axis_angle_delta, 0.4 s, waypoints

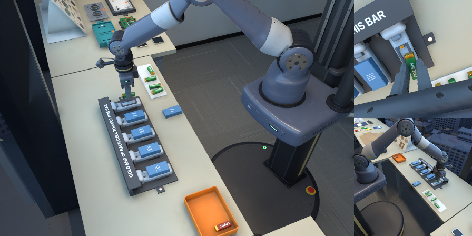R 490 -362 67, -1 0 -100, -34 -94 1, 15. Base. Camera 863 532 933, -38 -57 -73, -83 55 0

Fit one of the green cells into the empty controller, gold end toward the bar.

position: 0.7 0.8 -0.8; rotation: 0.05 -0.02 1.00 8.0; gripper: 1.0
base: 0.0 0.0 0.0
